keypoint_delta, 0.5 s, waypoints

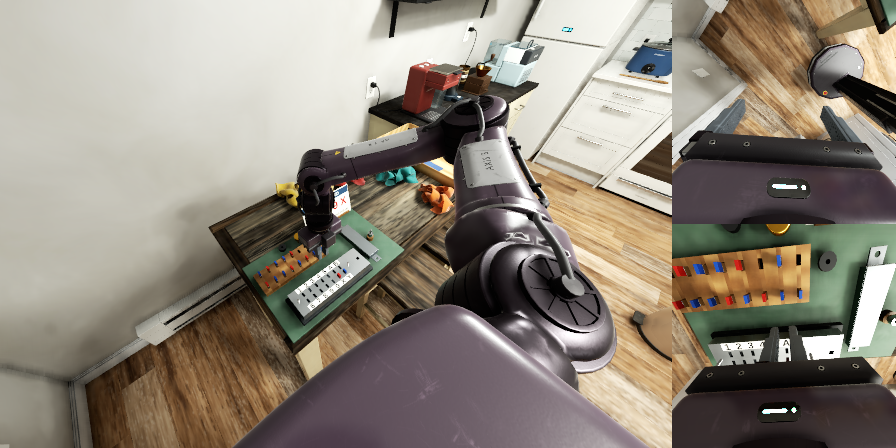R -40 575 404, 0 100 0, 76 0 65, 14. L -481 298 45, 0 100 0, 99 0 -11, 110. Base. Head -42 48. Camera 664, 0 74 67, 100 0 0

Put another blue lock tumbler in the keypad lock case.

R470537534500500501500500501 L500500499501500500501501500 B500500500
